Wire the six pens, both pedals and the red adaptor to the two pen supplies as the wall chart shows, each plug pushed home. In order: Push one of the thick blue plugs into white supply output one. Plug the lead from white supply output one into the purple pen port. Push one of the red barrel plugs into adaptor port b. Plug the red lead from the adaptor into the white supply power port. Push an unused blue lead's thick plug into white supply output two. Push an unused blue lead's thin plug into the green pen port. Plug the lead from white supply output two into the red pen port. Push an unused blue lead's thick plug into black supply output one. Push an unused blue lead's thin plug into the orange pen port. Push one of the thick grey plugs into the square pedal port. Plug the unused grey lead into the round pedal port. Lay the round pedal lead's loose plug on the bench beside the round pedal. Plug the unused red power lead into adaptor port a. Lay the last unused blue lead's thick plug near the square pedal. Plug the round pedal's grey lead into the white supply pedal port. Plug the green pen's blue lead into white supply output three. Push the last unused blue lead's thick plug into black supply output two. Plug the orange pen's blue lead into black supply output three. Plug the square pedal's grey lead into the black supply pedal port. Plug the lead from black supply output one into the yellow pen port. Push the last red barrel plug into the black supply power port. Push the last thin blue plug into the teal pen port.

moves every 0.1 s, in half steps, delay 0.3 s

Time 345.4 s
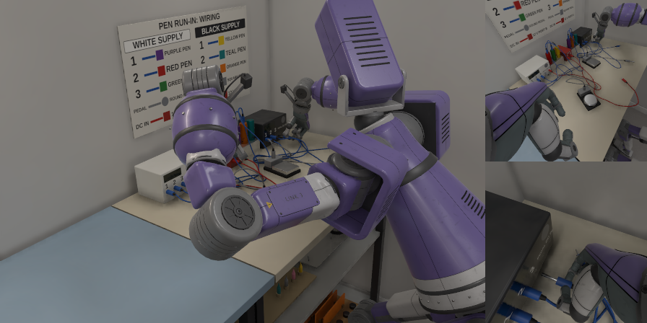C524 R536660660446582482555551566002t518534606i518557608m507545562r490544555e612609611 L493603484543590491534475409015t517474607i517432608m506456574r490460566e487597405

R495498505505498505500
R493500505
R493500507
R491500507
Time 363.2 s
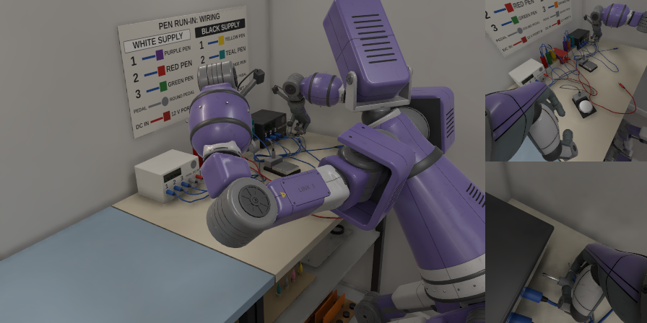C524 R541660666468592478566539564001t517535606i519557607m507545563r490543556e603611620 L500603493543590491534475409015t517474607i517432608m506456574r490460566e494597414

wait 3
R498500500
R496500502502502502500
R494500503
R494500503502502504500
R492500503
R493500505500502502500
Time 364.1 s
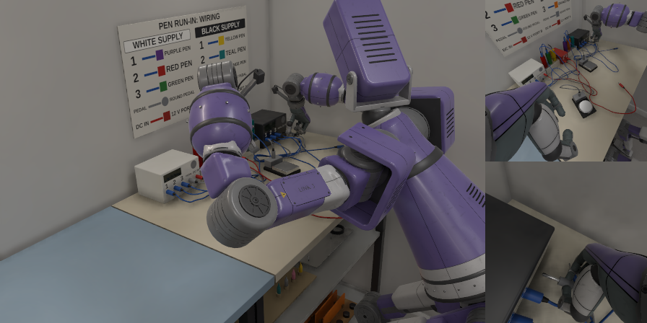C524 R541660667467592479567538564001t517535606i519557607m507545563r490543556e603611620 L500603493543590491534475409015t517474607i517432608m506456574r490460566e494597414

R491500507500502500500
R489500507
R491500507
R491500507
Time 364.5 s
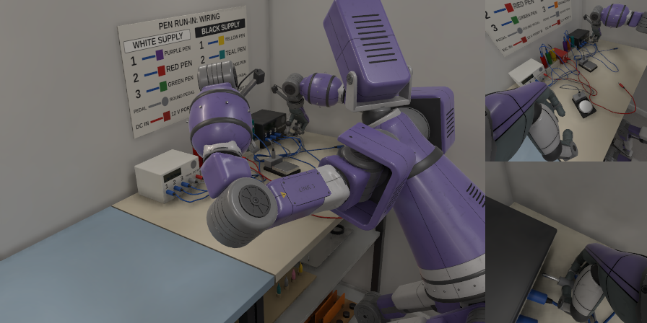C524 R539660668466592480567539563001t517535606i519557607m507545563r490543556e601611619 L500603493543590491534475409015t517474607i517432608m506456574r490460566e494597414

R491500507
R491500507
R491498507
R491498507
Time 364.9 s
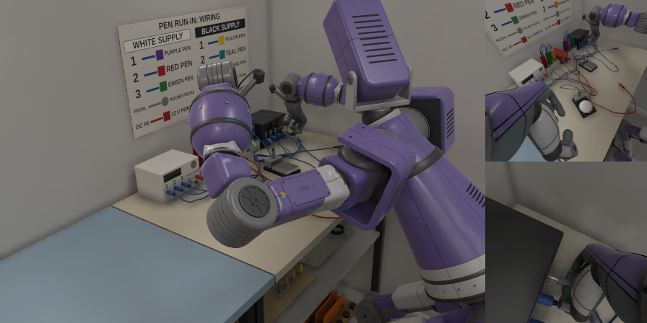C524 R537660669466592480567539563001t517535606i519557607m507545563r490543556e598611619 L500603493543590491534475409015t517474607i517432608m506456574r490460566e494597414

R489500509
R487500510
R489500507
R489498507
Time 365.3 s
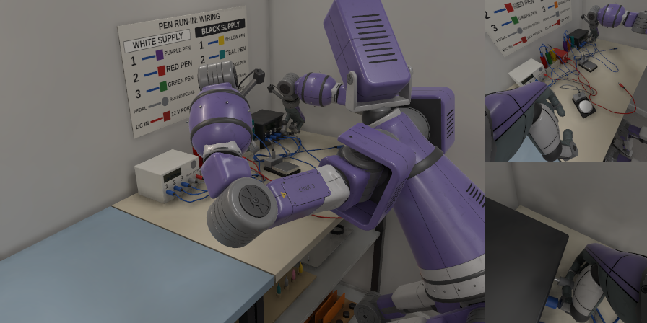C524 R536660671466592480567539563001t517535606i519557607m507545563r490543556e595611618 L500603493543590491534475409015t517474607i517432608m506456574r490460566e494597414

R487500508
R483500510
R483500512
R483500510
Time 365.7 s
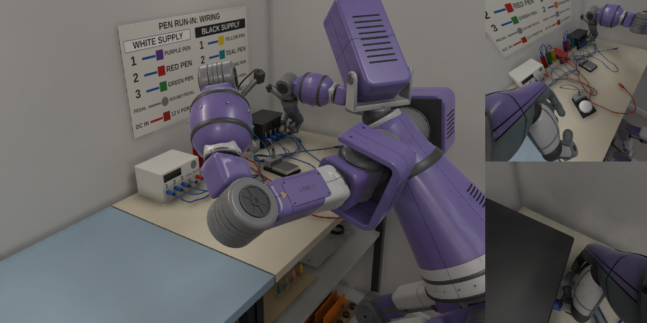C524 R534660672466592480567539563001t516536605i519557607m507545563r490543556e592610618 L500603492543590492534476409015t517474607i517432608m506456574r490460566e494597414

R485500510
R485500510
R485500510
hold
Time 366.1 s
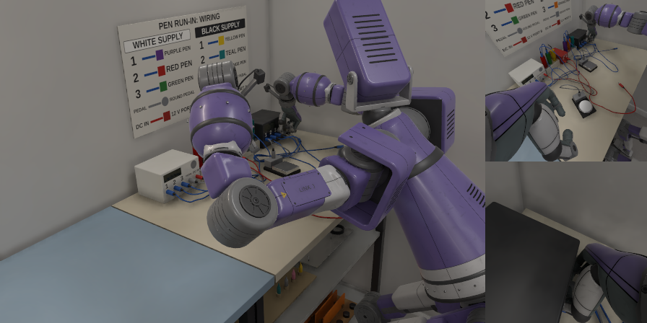C524 R532660673466592480567539563001t516536605i519557607m507545563r490543556e588610617 L500603492543590492534476409015t517474607i517432608m506456574r490460566e494597414

Rt506519488i504481487
hold
hold
R496500502t504510495i502490494
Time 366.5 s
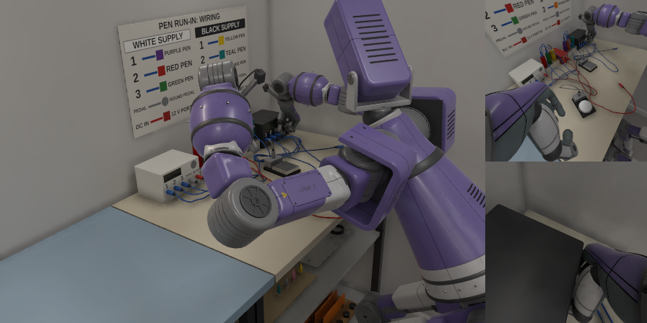C524 R532660674466592480568539563000t513536605i519557607m507545563r490543556e586610616 L500603492543590492534476409015t517474607i517432608m506456574r490460566e494597414

R502500500t500500501i500499500
R502500500t500499500i500501500
Rt500498500
R500500500t500498499i500501499
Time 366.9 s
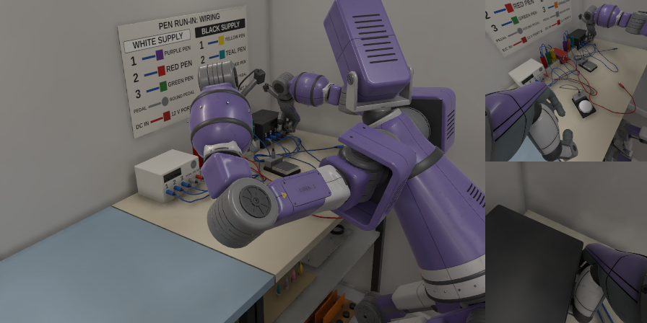C524 R532660674465592480567539563001t513536605i519558607m507545563r490543556e588610617 L500603493543590492534476409015t517474607i517432608m506456574r490460566e494597414

R502496500t500497500i499502499
R502488502t501491501i498510500m500499504r500498504
R505480505t502486502i498515500m500498507r500499505
R516470502506502497500t502485504i498517502m500498507r500499505e521480508
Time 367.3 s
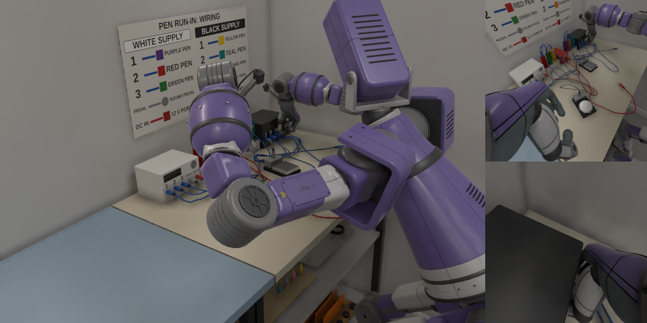C524 R532660674466592480567539563005t512533605i518560607m507545563r490543556e588610617 L499603493543590491534475409015t517474607i517432608m506456574r490460566e494597414

R532462496511508493500t500484510i498516510m500500506r500499505
R543462489519514488500t500486515i498516518m500500505r500499504
R541464487522518483500t502489513i499511514r500499504
R537468488526520481500
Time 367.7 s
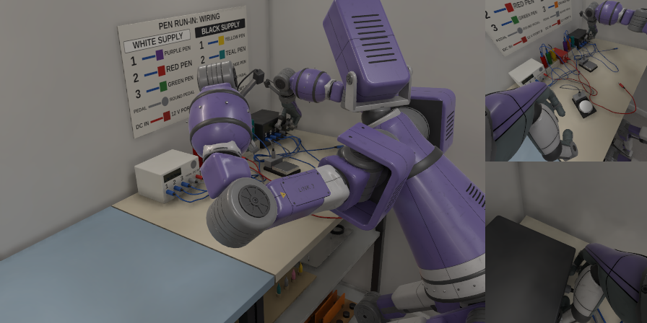C524 R535654674468593485569535563031t514515611i516579611m507543570r490541562e592606618 L499603493543590491534475409015t517474607i517432608m506456574r490460566e494597414

R535474488526520479500
R539480489525520477500t502499501
R539486491523518477500
R539500493522518477500t499499500
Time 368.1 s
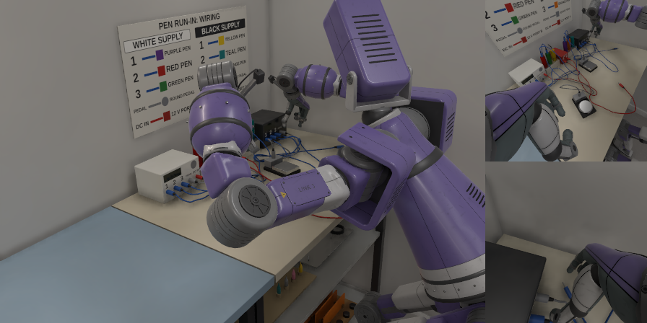C524 R544647672479598506581514557047t516505624i515590625m507543574r490540566e600605619 L499603493543590492534475409015t517474607i517432608m506456574r490460566e494597414

R540514497520518478500
R534522500514514482500
R529524503509510489500
R516516502505506495500
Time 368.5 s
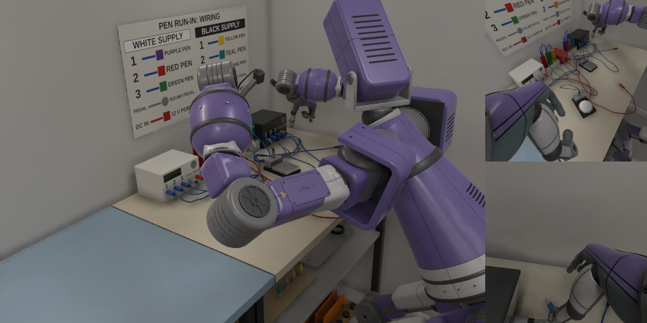C524 R553647672496597524588492547048t516504624i515590625m507543574r490540566e601606620 L500603493543590491534475409015t517474607i517432608m506456574r490460566e494597414

R506508499502502498500
hold
R498500500
hold
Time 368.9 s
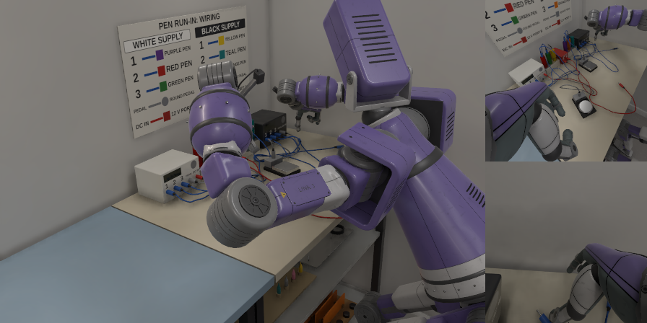C524 R557650672503596528590485542048t516504624i515590625m507543574r490540566e602608620 L500603493543590491534475409015t517474607i517432608m506456574r490460566e494597414

R498502502
R493516507
R487532512
R489540511e480510498
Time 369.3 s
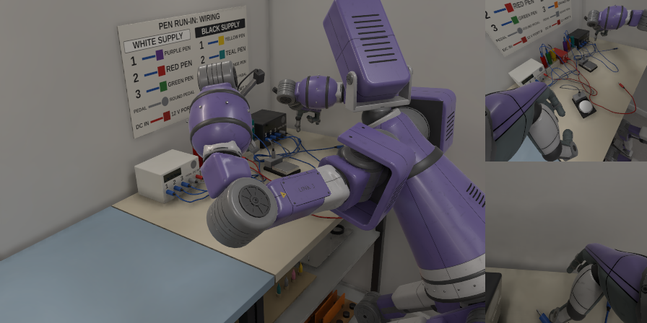C524 R557650672503596528590485542048t516504624i515590625m507543574r490540566e602608620 L500603493543590491534475409015t517474607i517432608m506456574r490460566e494597414

R493538507
R496530502
R500524500
R510514497
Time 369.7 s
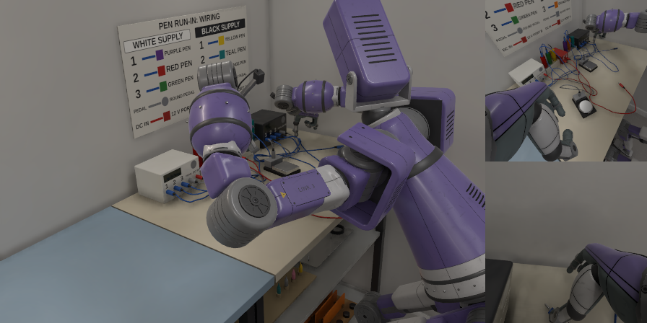C524 R555657674503596528590485542048t515504624i515590625m507543574r490540566e598610619 L499603493543590491534475409015t517474607i517432608m506456574r490460566e494597414

R517504492
R523500489
R523500487
R525500489
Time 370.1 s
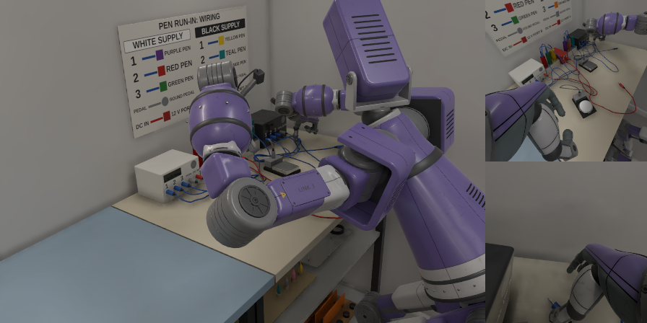C524 R556660674503596528590485542048t515504624i515590625m507543574r490540566e600612619 L499603493543590491534475409015t517474607i517432608m506456574r490460566e494597414

R523498489
R511486495
R502476500
R496480500
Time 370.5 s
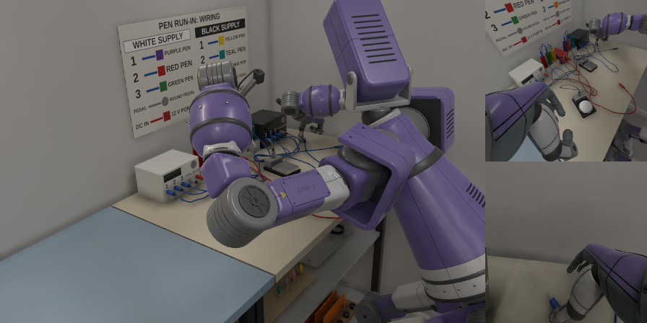C524 R561660671503596528590485542048t515504624i515590625m507543574r490540566e606612620 L500603493543590492534475409015t517474607i517432608m506456574r490460566e494597414

R498492500
hold
hold
hold
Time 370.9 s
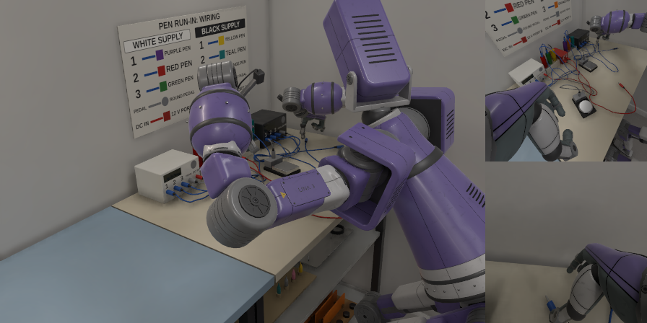C524 R561657671503596528590485542048t515504624i515590625m507543574r490540566e607610620 L499603493543590491534475409015t517474607i517432608m506456574r490460566e494597414

R497502494498504502500t500502498i501495493
R493504489496508502500t500507491i501489484
R490504487495512505500t500512483i501489483e484496500
R491504489495514505500i501491489e480492500
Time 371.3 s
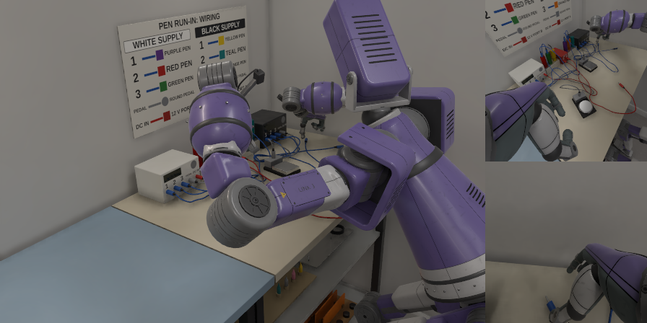C524 R561657671502596527590486541046t515504624i515588624m507543574r490540566e606610620 L500603493543590491534475409015t517474607i517432608m506456574r490460566e494597414

R491502489495516505500t500510491i501490497e482490498
R493502489495516507500t501510497i501489500e482490500
R492504487495516507500t502511499i501495500e484490500
R490504487493516507500t501507500i500498500e486490498
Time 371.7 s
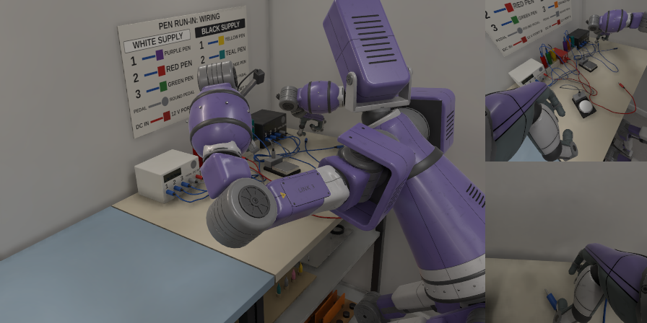C524 R559658668502597524594490533026t516517607i516574608m507543574r490540566e603609620 L500603493543590491534475409015t517474607i517432608m506456574r490460566e494597414

R490502487495516507500t500501499i501495498m500500499r500500499e486494498
R491502489495514507500t499494500i500498500m500500501r500499500e490492497
R490504487495512507500t500499500i500498500e490494499
R491504489496512504500t501503500r500500501e488494499
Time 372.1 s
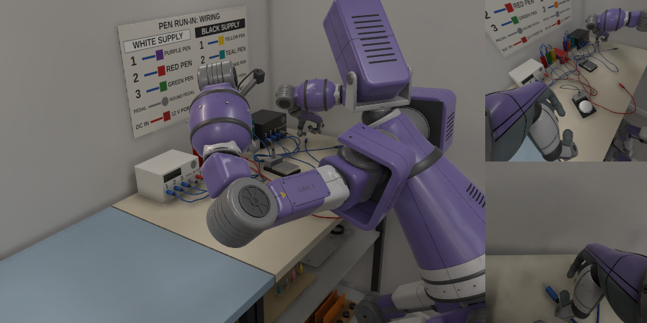C524 R557658666500598520598496522013t517527607i517567607m507543574r490541566e600608619 L499603493543590492534476409015t517474607i517432608m506456574r490460566e494596414

R495502493498508502500
Rt501504498i501495498m500500499r500501499
Rt501510496i502489495m500500497r500500497
Rt500501501i500501501m500501500r500499500
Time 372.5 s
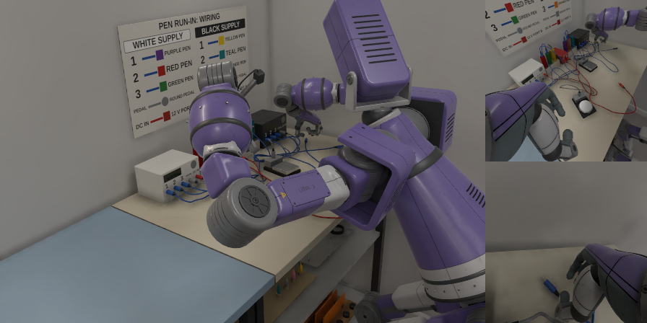C524 R556659663498598517599500514012t517527606i518565607m507543575r490540566e598607619 L499603493543590491534475409015t517474607i517432608m506456574r490460566e494597414

R500502502500502500500r500500501
R497510512500514500500
R495518523500526500500
R495524523500530500500t500499500
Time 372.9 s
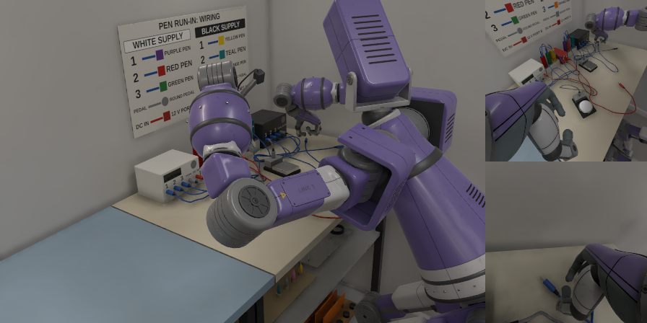C524 R556659663498598517599500513007t518531606i518563607m507544574r490540566e598607619 L500603493543590492534475409015t517474607i517432608m506456574r490460566e494597414

R496526517500526500500
R499524510500516500500
R501522508
R501516506
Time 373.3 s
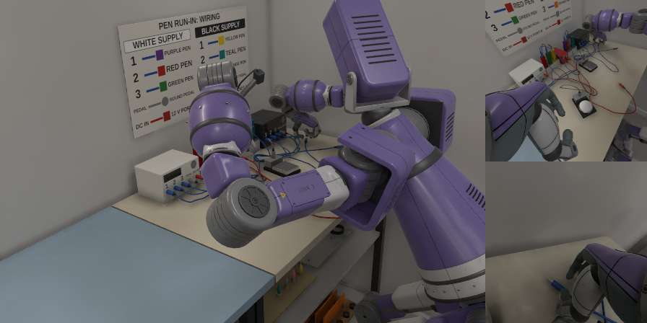C524 R555664667501599517600500495010t518529607i518565608m507544574r490540566e588609617 L499603493543590491534475409015t517474607i517432608m506456574r490460566e494597414

R500512502
R500508500
hold
Rt499499500
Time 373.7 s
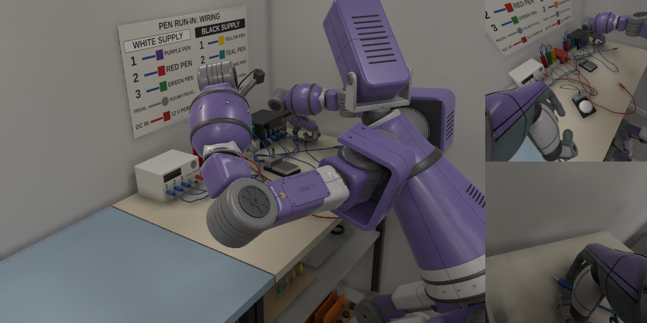C524 R555667669501599517600500492010t518529606i518565608m507544574r490540566e586611616 L500603493543590491534475409015t517474607i517432608m506456574r490460566e494597414

hold
Rt500503500i500497500
R500504500t500504500i500495500
hold
Rt500503500i501495500
R500502500i501496501
Rt500502501i501496501
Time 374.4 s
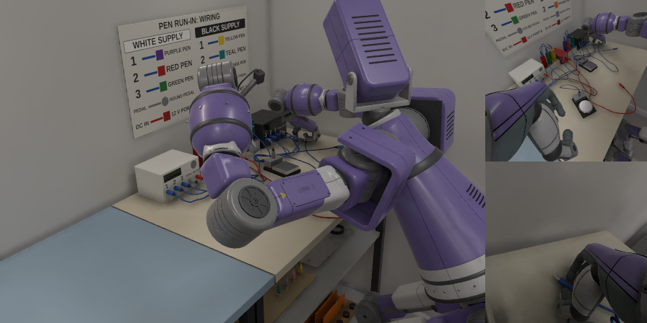C524 R555667669501599517600500492006t518531606i518561607m507544574r490540566e586611616 L500603493543590492534475409015t517474607i517432608m506456574r490460566e494597414

Rt500503501i500496501
R500504500t500503499i500496498
R500504500500500500500t501511494i502489493m500499497r500500497
Rt502519488i504483487
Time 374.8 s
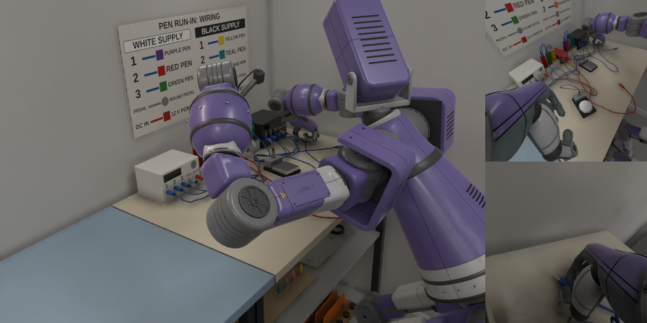C524 R555667669501599517600500492002t518534606i519557608m507544574r490540566e586611616 L500603493543590492534475409015t517474607i517432608m506456574r490460566e494597414

Rt503520487i504482486m500500497r500500497
Rt503520488i503481487m500500497r500500497
Rm500500497
Rt502516492i503484491m500500497r500500497
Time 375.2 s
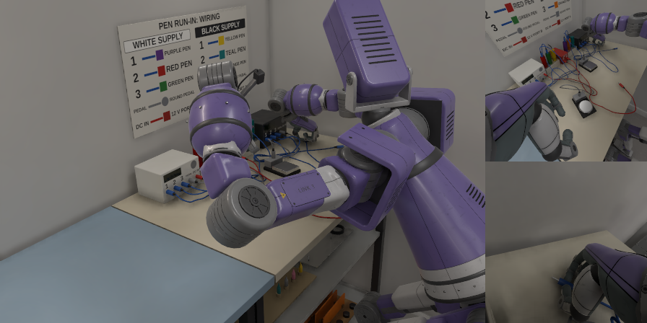C524 R555667669501599517600500492000t517536605i520555607m507543572r490540563e586611616 L499603493543590491534475409015t517474607i517432608m506456574r490460566e494597414

Rt502515491i503484490m500500497r500501497
R500500500t503518489i504482487m500500497
R500492500t503519488i504481486m500500497r500501497
R500480500m500500497
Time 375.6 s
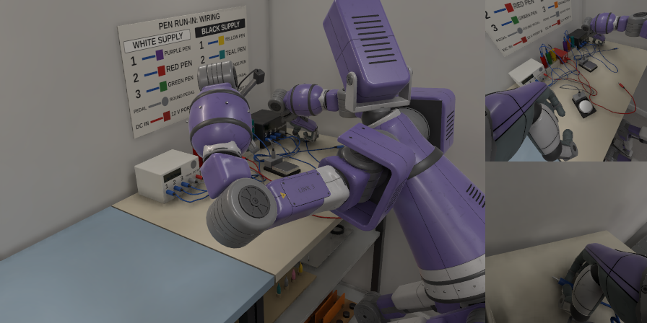C524 R555667669501599517600500492000t517537605i519555607m507544568r490541560e586611616 L500603493543590492534475409015t517474607i517432608m506456574r490460566e494597414

R500464500500498500500t503516491i504484489r500501498
R498452498498494500500t502511494i502488492m500501497r500501498
R490450487494478501500t502508496i502491495e519464508
R483454476488464499500m500501499r500501499e525456507
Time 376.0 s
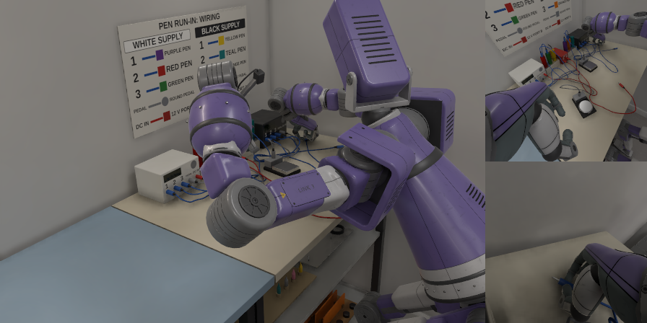C524 R555665669502599517600500492000t517537605i519555607m507544564r490542557e586610616 L500603493543590491534475409015t517474607i517432608m506456574r490460566e494597414

R478462468484454498500t502510495i501490494e525460505
R476472467484454498500t502512494i501488492e517470504
R474476465483454496500t502514492i501486490r500500501e512470501
R474478465483454494500t503516490i501484489e506462497
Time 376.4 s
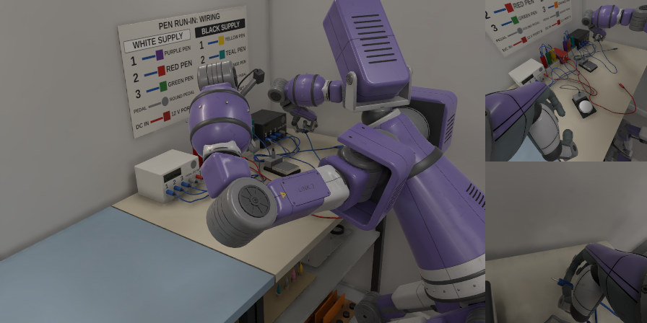C524 R553655665499599511599500510000t517536606i520555608m507545562r490543555e591602618 L500603493543590492534475409015t517474607i517432608m506456574r490460566e494597414

R474478467485452494500t503515491i502485490e502458496 Le500502500
R474480469485454494500t503513493i502487491e501458494 Le500502500
R476482469485454492500t502508496i502491494r500500499e501468494
R476482471487454489500e498482496
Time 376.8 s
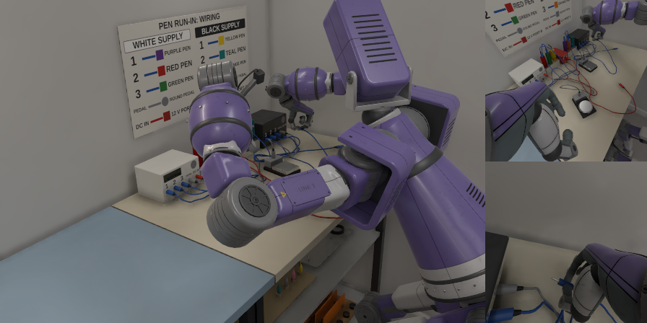C524 R547650657501600500590499543000t517536605i519555607m507545562r490543556e593594617 L500603493543590491534475409015t517474607i517432608m506456574r490460566e494597414

R474484469489454489500e494488497
R474486471489456489500i501491495e491484495
R474486471488454487500r500500501
R477484473490454487500
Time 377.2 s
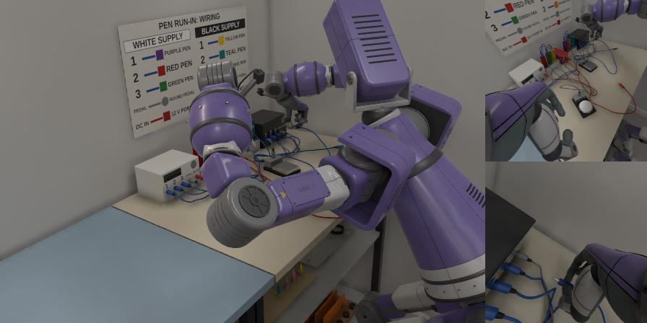C524 R543646650509599491571500571000t517536605i519555607m507545562r490543555e592589616 L500603493543590492534475409015t517474607i517432608m506456574r490460566e494597414

R476488471492454487500
R475486473494454487500
R473486473496454484500
R473486473496452484500
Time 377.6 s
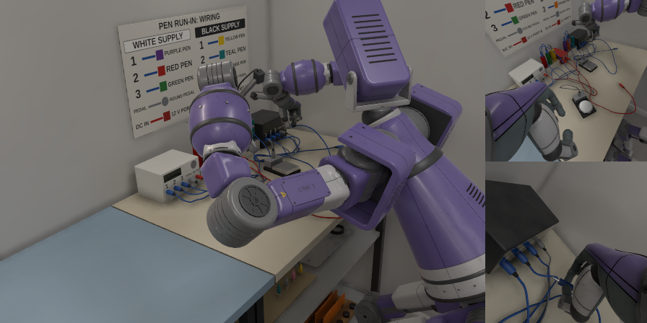C524 R538643644522597489544500590000t517536605i519555608m507545562r490543556e591587615 L500603493543590491534475409015t517474607i517432608m506456574r490460566e494597414

R475488473496452484500e489480491
R475488473498454484500
R475486473500454484500
R475486473502454486500
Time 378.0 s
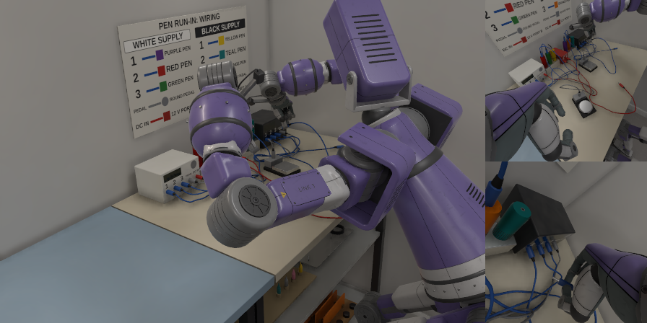C524 R533640639535594496511500599000t517536605i519555608m507545562r490543556e589584614 L499603493543590491534475409015t517474607i517432608m506456574r490460566e494597414

R473488473502454486500
R473490475504454485500
R473488477506454485500
R473488479506454485500
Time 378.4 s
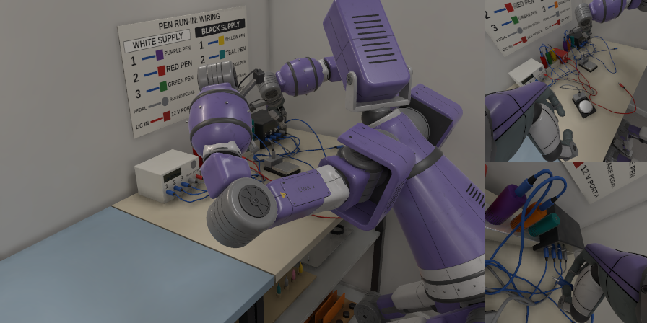C524 R528637634544589511477500597000t517536605i519555608m507545562r490543556e587581612 L499603493543590491534475409015t517474607i517432608m506456574r490460566e494597414

R471488479507454487500
R473490479509454489500
R473490479511452489500
R473490479511454489500
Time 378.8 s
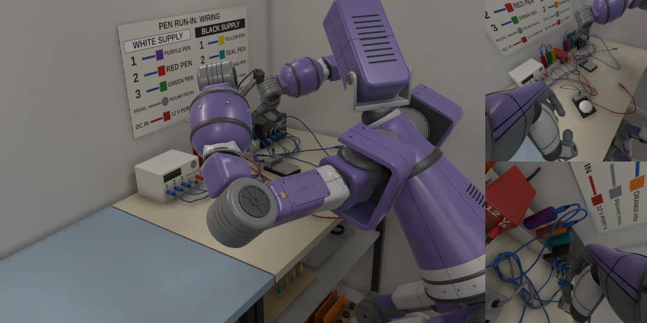C524 R522634629547583530446500584000t517536605i519555608m507545562r490543556e586579611 L500603493543590491534475409015t517474607i517432608m506456574r490460566e494597414

R473490479513454488500
R474490481513454490500e511508507
R474490483513452492500
R474490483513454494500t501510496i502490493
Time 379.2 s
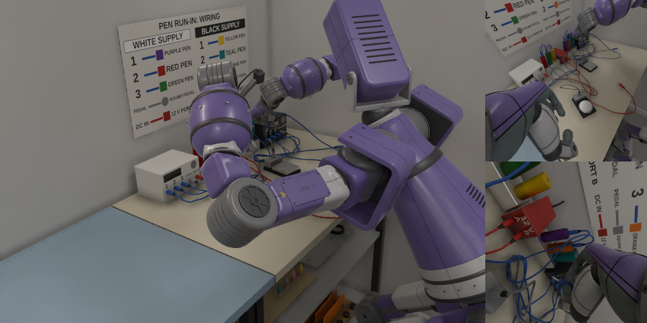C524 R517632626540576551421500562000t517536605i519555608m507545562r490543556e586578611 L500603493543590491534475409015t517474607i517432608m506456574r490460566e494597414

R474488483515454494500t501509497i502491494
R474490483516454496500t501510496i501489493e522520514
R474490485516452498500t502508496i500491494
R474492487514454498500t503510495i501490493
